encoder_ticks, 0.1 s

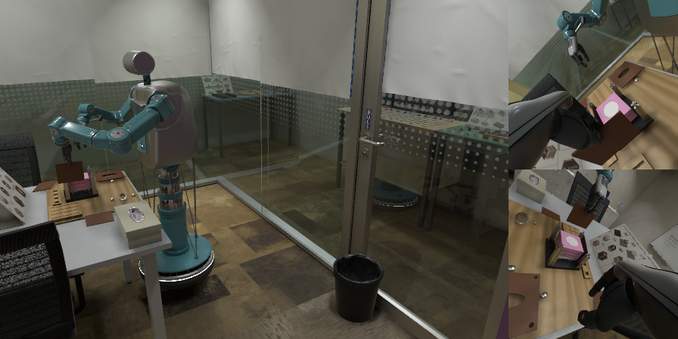R joints 22 53 -13 126 66 -77 -6, 418 -248 950, 0 0 -100, 71 71 0, 17, tips 15 24 124, 15 69 125, 6 44 74. L joints 70 35 -57 88 93 -78 -46, 505 125 976, 0 0 -100, -1 100 0, 0, tips 15 -40 125, 20 -54 126, 4 -54 125. Torso joints 318. Base. Camera 530 2005 1517, -45 -82 -34, -87 49 -2
2293,2648,1906,3481,2798,1169,1982,17,15,24,124,15,69,125,6,44,74,2843,2449,1397,3044,3107,1157,1525,0,15,-40,125,20,-54,126,4,-54,125,318,0,0,2048

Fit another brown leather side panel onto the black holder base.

2293,2648,1906,3481,2798,1169,1983,17,15,23,124,15,69,125,6,44,75,2868,2423,1395,3109,3091,1151,1631,0,17,-61,116,20,-39,120,4,-47,122,318,0,0,2048
